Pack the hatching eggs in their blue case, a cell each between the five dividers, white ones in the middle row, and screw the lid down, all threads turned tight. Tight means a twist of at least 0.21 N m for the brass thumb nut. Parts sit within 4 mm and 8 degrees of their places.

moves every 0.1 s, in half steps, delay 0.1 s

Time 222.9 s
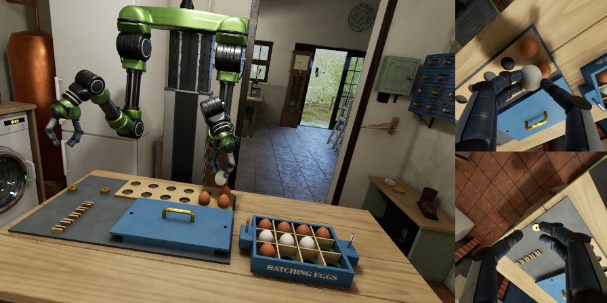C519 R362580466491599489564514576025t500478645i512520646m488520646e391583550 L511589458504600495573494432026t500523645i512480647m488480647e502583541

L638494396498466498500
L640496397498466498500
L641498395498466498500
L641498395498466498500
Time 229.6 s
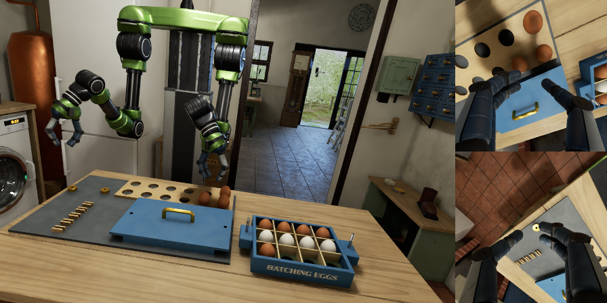C519 R362579466491599490564514576025t500478645i512520646m488520646e391583550 L495592452507600496582492443033t500526645i512476647m488476647e498582536

L488542508
hold
hold
hold
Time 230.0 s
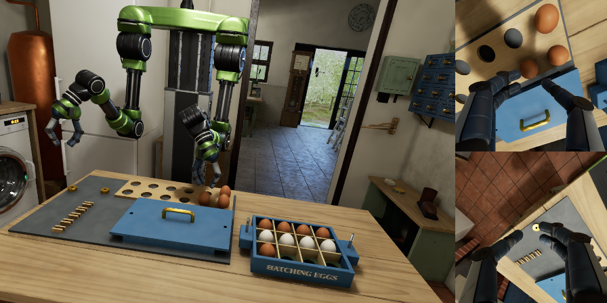C519 R362579466491599490564514576025t500478645i512520646m488520646e391583550 L493599453506600496581493442033t500526645i512476647m488476647e499583539

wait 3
L502500500
L504500501
hold
hold
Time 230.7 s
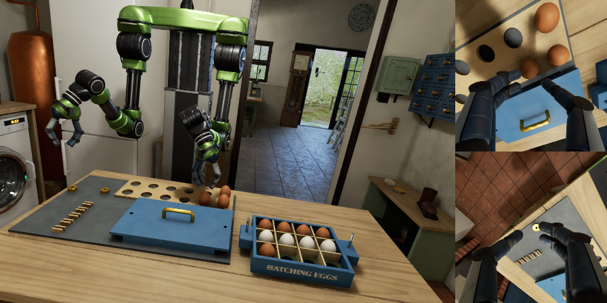C519 R362579466491599489564514576025t500478645i512520646m488520646e391583550 L493599453506600496581493442033t500526645i512476647m488476647e499583539

hold
Lt500504500i500496500m500496500
Li500495500m500495500
hold
Lt500502500
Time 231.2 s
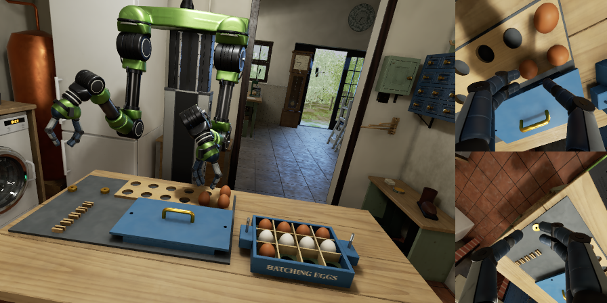C519 R362579466491599489564514576025t500478645i512520646m488520646e391583550 L493599453506600496581493442038t500528645i512473647m488473647e499583539

L500502502
L500516502
L502530502498502502500
L502540502
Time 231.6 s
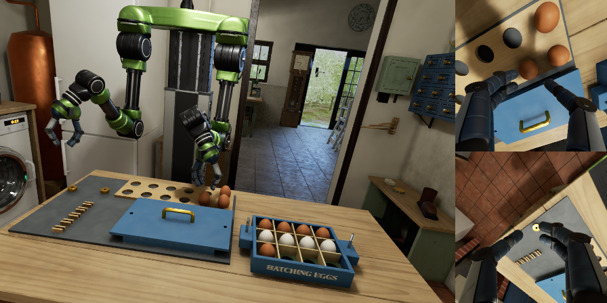C519 R362579466491599489564514576025t500478645i512520646m488520646e391583550 L493600453506600496581493442042t500530645i512471647m488471647e499583540

L502542502
L500538502
L500534502
L500522502
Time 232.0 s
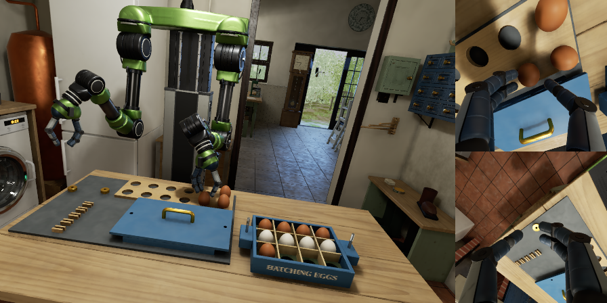C519 R362579466491599489564514576025t500478645i512520646m488520646e391583550 L493607453505600496581493441042t500530645i512471647m488471647e500583543

hold
hold
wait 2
L502500500t500495500i500506500m500506500
L502502500
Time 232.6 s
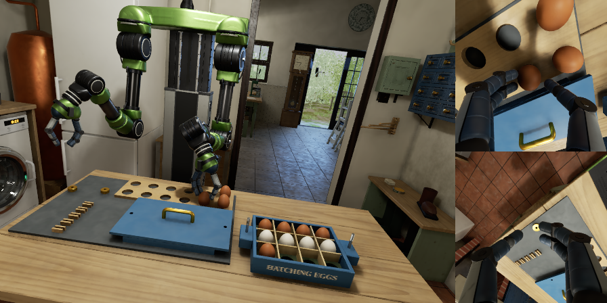C519 R362579466491599489564514576025t500478645i512520646m488520646e391583550 L493609453505600495581493441042t500530645i512471647m488471647e501583544

Lt500495500m500506500
Lt500495500i500506500m500506500
Lt500495500i500506500m500506500
Lt500498500i500502500m500501500
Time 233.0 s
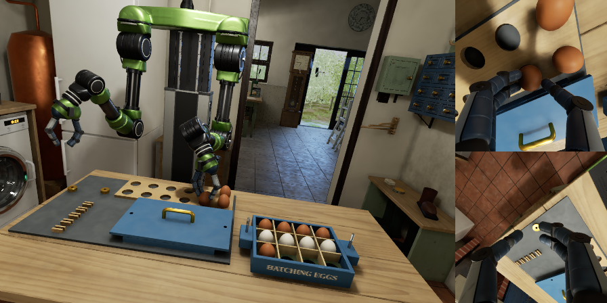C519 R362579466491599489564514576025t500478645i512520646m488520646e391583550 L493610453505600495581493441029t500524645i512477647m488477647e501583544

Lt500497499i500502499m500503499
Lt500494498i500505498m500506498
Lt500492497i500507497m500508497
L500496502
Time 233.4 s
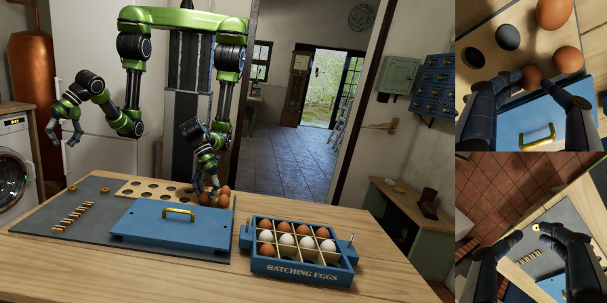C519 R362579466491599490564514576025t500478645i512520646m488520646e391583550 L493610453505600495581493441028t500523645i512478647m488478647e501583544

L500476502t500492497i500507498m500508497
L502448500m500508498
L507416493500498500500
L520398483500496500500t500492498
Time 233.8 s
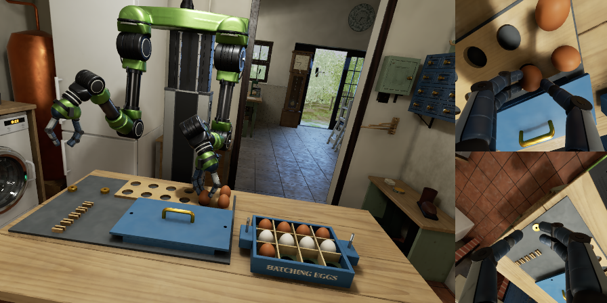C519 R362579466491599489564514576025t500478645i512520646m488520646e391583550 L493605453505600495581493441027t500523645i512479646m488479647e500583541

L542400459500490500500
L566414433500484500500
L587438409500478500500
L602460395500476500500
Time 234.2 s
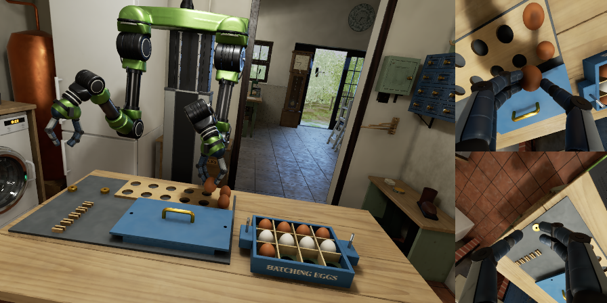C519 R362579466491599489564514576025t500478645i512520646m488520646e391583550 L501590445505600496584493446027t500523645i512479646m488479647e498580526

L609478387500474498500
L614490384500472498500
L617494382500472498500
L617498380498472500500
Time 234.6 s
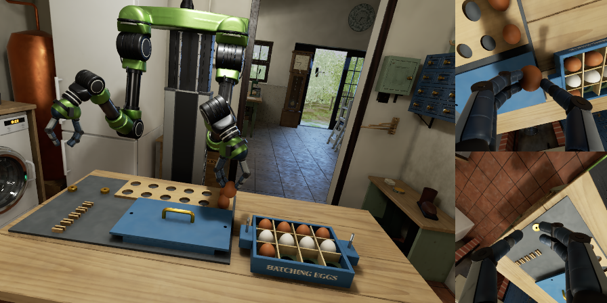C519 R362579466491599489564514576025t500478645i512520646m488520646e391583550 L516586429506600497590494458027t500523645i512479646m488479647e501576512

L617498380498472500500
L617498380498472500500
L612502383498472500500
L607506390498474498500
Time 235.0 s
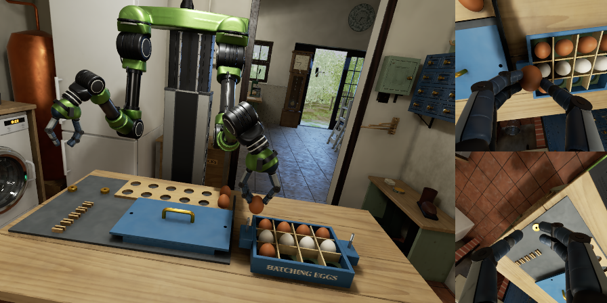C519 R362579466491599489564514576025t500478645i512520646m488520646e391583550 L538586406506600499597494475027t500523645i512479646m488479647e510561489

L594520402496478497500
L579534419496480497500
L551548445
L528554471498492500500
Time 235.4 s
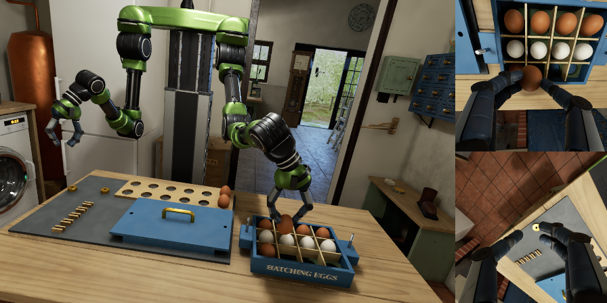C519 R362579466491599489564514576025t500478645i512520646m488520646e391583550 L553590390507600500599494487027t500523645i512479646m488479647e517546476

L508542489
hold
hold
hold
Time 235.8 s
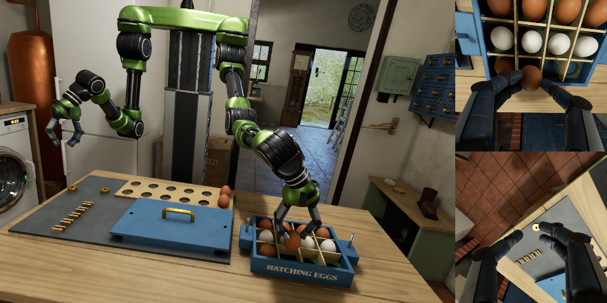C519 R362579466491599489564514576025t500478645i512520646m488520646e391583550 L556596387506600500599494490027t500523645i512479646m488479647e517544475

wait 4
L498496502
hold
hold
L498516502
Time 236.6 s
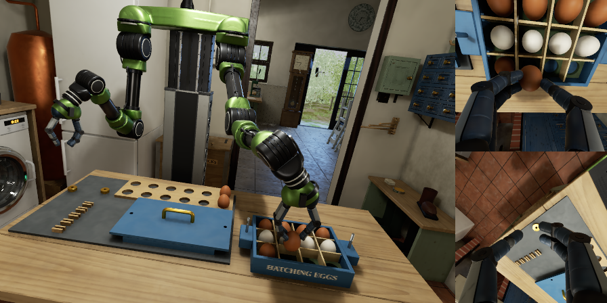C519 R362579466491599490564514576025t500478645i512520646m488520646e391583550 L555596387507600499599493490027t500523645i512479646m488479647e517544475

L500534502
L499548504
L500548502
L499544504
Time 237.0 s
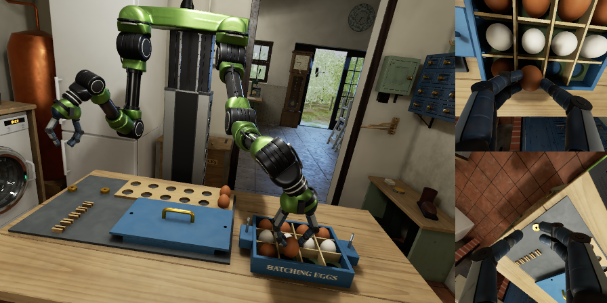C519 R362579466491599490564514576025t500478645i512520646m488520646e391583550 L555603387507600500599493490027t500523645i512479646m488479647e517544474

L500536502
L499524504
hold
hold
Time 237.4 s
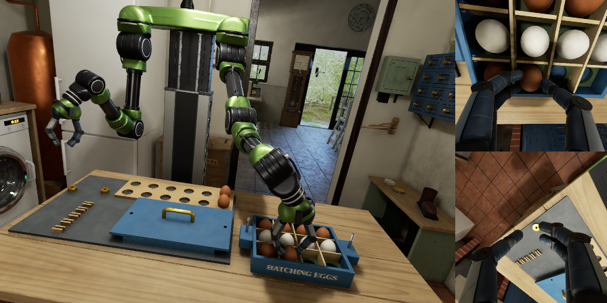C519 R362579466491599490564514576025t500478645i512520646m488520646e391583550 L555608387507600499599493490027t500523645i512479646m488479647e517544474

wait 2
Lt500494498i500504499m500506498
L500500502t500498500i500501500m500502500
Lt500501500i500499500m500499500
L500496502t500502500i500498500m500498500
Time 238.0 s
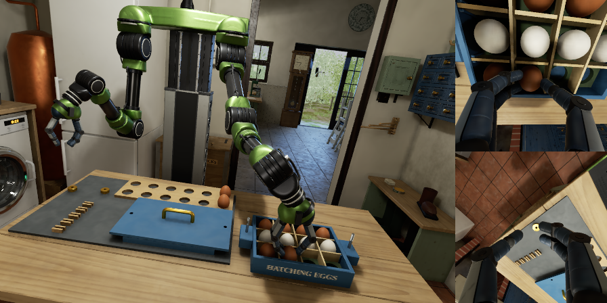C519 R362579466491599490564514576025t500478645i512520646m488520646e391583550 L555609387507600499599493490028t500523645i512478647m488478647e517543474

L499474504t500503500i500497500m500497500
L497450506t500502500i500498500
L493422513498502500500t500501500i500498500m500497500
L487404524500504500500
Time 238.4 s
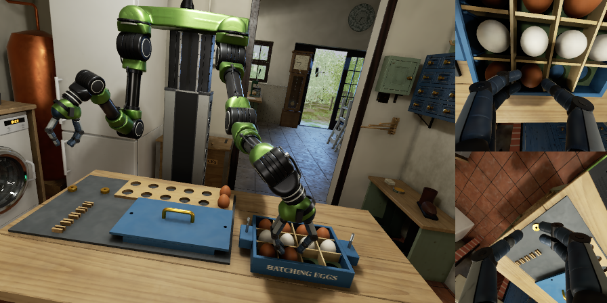C519 R362579466491599490564514576025t500478645i512520646m488520646e391583550 L555604387507600499599493489033t500526645i512476647m488475647e517545475

L474404552500510500500t500501500i500499500
L458418581500514500500i500499500
L442442609500520500500
L435462626502522500500
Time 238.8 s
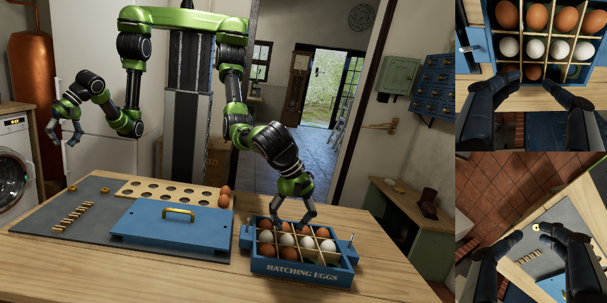C519 R362579466491599490564514576025t500478645i512520646m488520646e391583550 L551590396507600498598493484035t500527645i512475647m488474647e514557485

L431480637502524500500
L428490643502524500500
L425496644502526500500
L425500644502526500500
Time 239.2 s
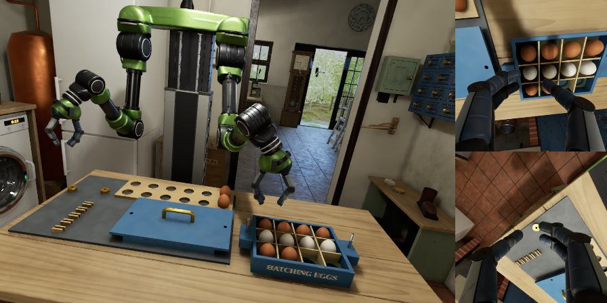C519 R362579466491599490564514576025t500478645i512520646m488520646e391583550 L540586418507600497595493471036t500527645i512475647m488474647e508571504

L425500644502526500500
L427502645502526500500
L428504641502526500500
L433506638502524500500
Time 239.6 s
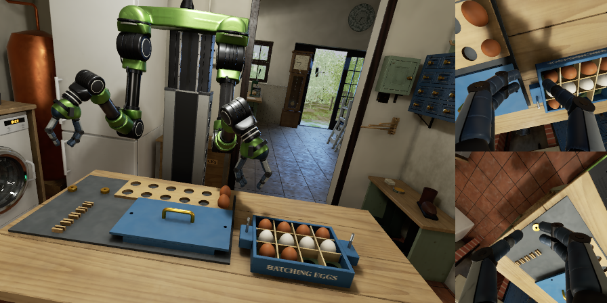C519 R362579466491599490564514576025t500478645i512520646m488520646e391583550 L529586438506600496591492459036t500527645i512475647m488474647e504579520

L436514628502522500500
L440522619502520500500
L448536600502518500500
L460548582502516500500
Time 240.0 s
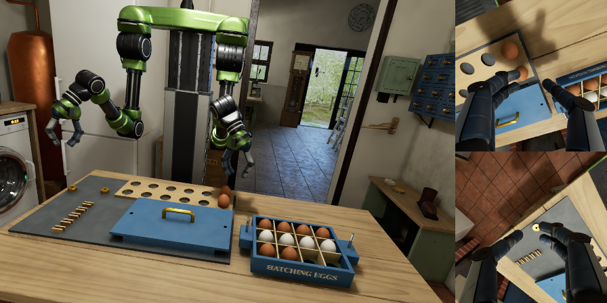C519 R362579466491599490564514576025t500478645i512520646m488520646e391583550 L517588462506600495584492446036t500527645i512475647m488474647e502583547

L473556554
L486558530
L494542511
hold
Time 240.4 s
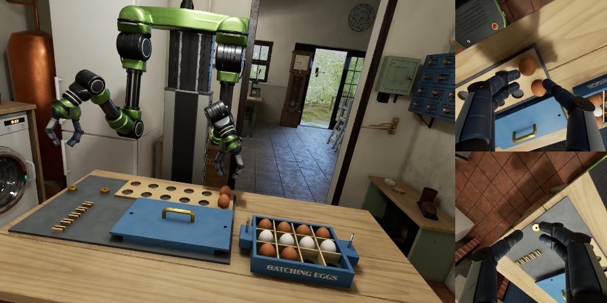C519 R362579467491599489564514576025t500478645i512520646m488520646e391583550 L513597470506600495581492441036t500527645i512475647m488474647e504583560

hold
hold
hold
hold
hold
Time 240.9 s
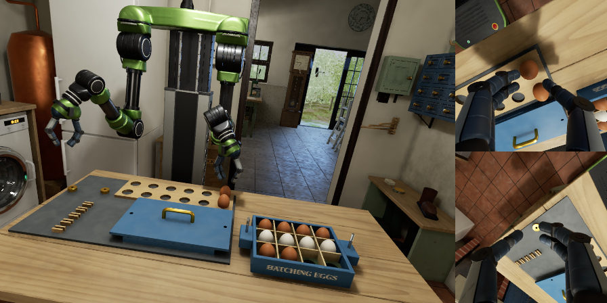C519 R362579466491599490564514576025t500478645i512520646m488520646e391583550 L513599470506600495581493441036t500527645i512475647m488474647e504583560

L502500502
hold
L502500502
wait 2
L500514500t500503501i500497500m500497500
L500530500
L500540500502500500500t500503500i500497500
L500542500
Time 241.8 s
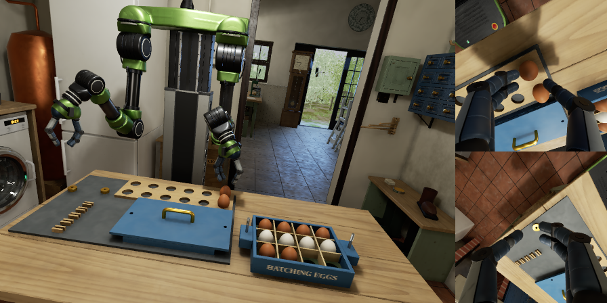C519 R362579466491599490564514576025t500478645i512520646m488520646e391583550 L513602470506600496581493441040t500529646i512472647m488471647e504582562

L500538500
L500532502
L500522502
hold
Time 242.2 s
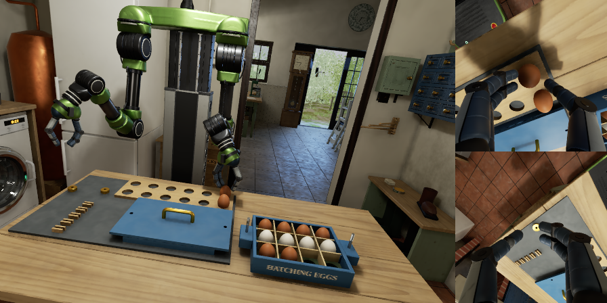C519 R362579466491599490564514576025t500478645i512520646m488520646e391583550 L513609470506600497581493441042t500530645i512471647m488471647e504582563

hold
hold
hold
L500500502t500495500i500505500m500506500
hold
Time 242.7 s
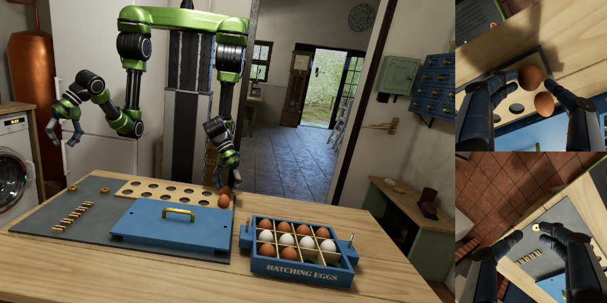C519 R362579466491599490564514576025t500478645i512520646m488520646e391583550 L513609470506600496581493441040t500529645i512472647m488472647e504582564

L500502502t500495500i500505500m500506500
Lt500495500i500505500m500506499
Lt500495500i500505500m500506499
Lt500501500i500505500m500501500
Lt500498499i500501499m500502499
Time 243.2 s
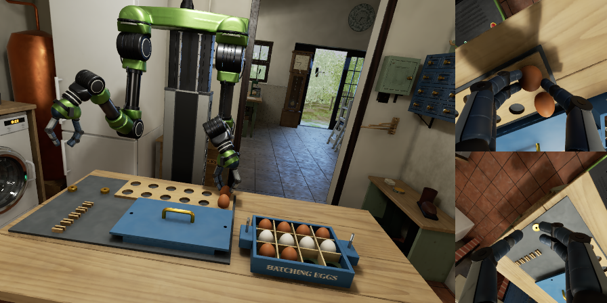C519 R362579466491599489564514576025t500478645i512520646m488520646e391583550 L512610470506600496581493441029t500524646i512478647m488478647e504582564

Lt500495499i500503499m500504499
Lt500491497i500504498m500506498
L502496502
L502480502t500492498i500505499
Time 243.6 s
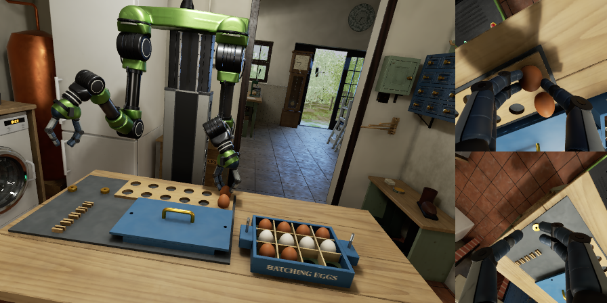C519 R362579466491599490564514576025t500478645i512520646m488520646e391583550 L512610470506600496581493441027t500523645i512478646m488478647e504582564

L500458502m500507498
L500432500i500506498
L500412502i500506498
L500402500m500508498
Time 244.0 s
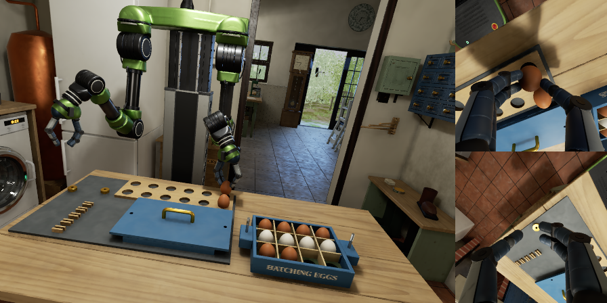C519 R362579466491599489564514576025t500478645i512520646m488520646e391583550 L513601470506600496581493441027t500523645i512479646m488478647e504583560

L500400502t500492498
L500412502
L500428502
L500456502
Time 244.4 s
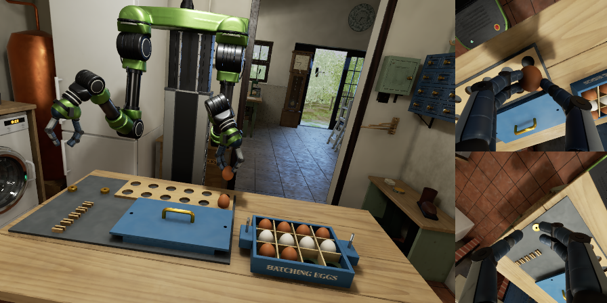C519 R362579466491599490564514576025t500478645i512520646m488520646e391583550 L512587470506600496581493441027t500523645i512479646m488478647e503583553

L502478502
hold
hold
L500498502
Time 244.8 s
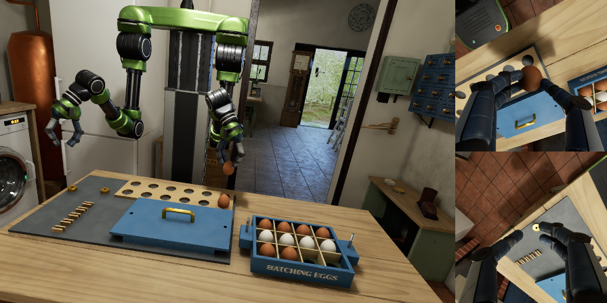C519 R362579466491599489564514576025t500478645i512520646m488520646e391583550 L513583470506600496581493441027t500523645i512479646m488478647e502583549

hold
B500504500
B500514500
B500529500
B500543501
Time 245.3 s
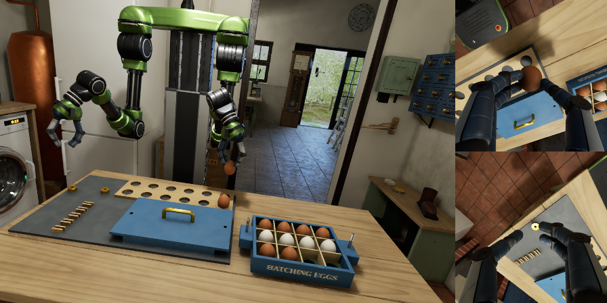C519 R366580466492599489564514576025t500478645i512520646m488520646e396583549 L517583469506600496581493441027t500523645i512479646m488478647e508583548

B500553501
B500558501
B500558501
B500554501
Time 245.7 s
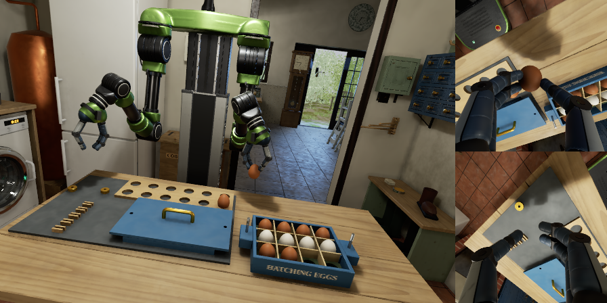C519 R390579463491599489563514576025t500478645i512520646m488520646e414583547 L540583467505600496581494442027t500523645i512479646m488478647e526583546

B500545500
B500533500
B500518500
hold
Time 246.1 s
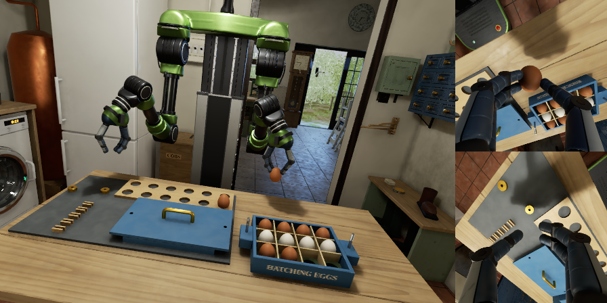C519 R408579461490599490563514576025t500478645i512520646m488520646e435583545 L559584465505600496581494442027t500523645i512479646m488478647e547583544

hold
hold
hold
hold
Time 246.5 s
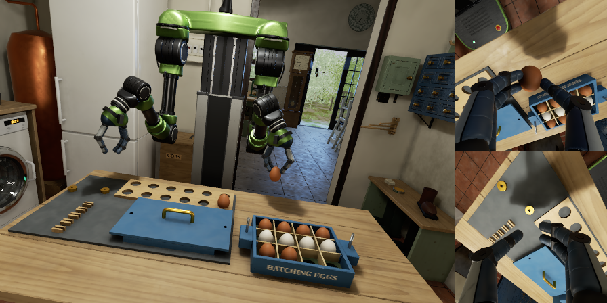C519 R406580462491599489564514576025t500478645i512520646m488520646e435583545 L557583466506600496581493442027t500523645i512479646m488478647e547583544

hold
hold
hold
hold
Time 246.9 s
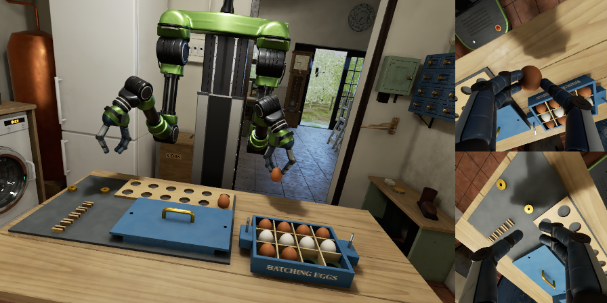C519 R407579462491599489563514576025t500478645i512520646m488520646e435583545 L558583466506600496581493442027t500523645i512479646m488478647e547583544

L502500480500496500500
L509502453500490500500
L514504417500484500500
L518506387500480500500
